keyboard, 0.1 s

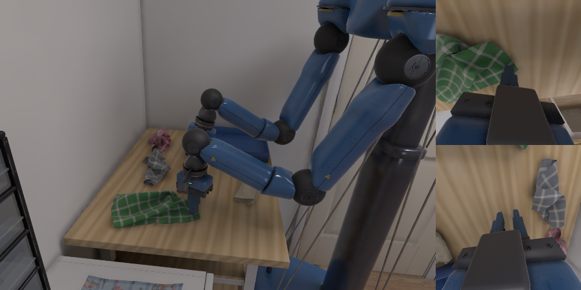R -56 506 915, -24 97 -8, -97 -23 9, 22. L -37 557 687, 0 100 0, 88 0 -47, 0. Base. Camera 583, 3 44 90, 100 -6 0

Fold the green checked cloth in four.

L> q1
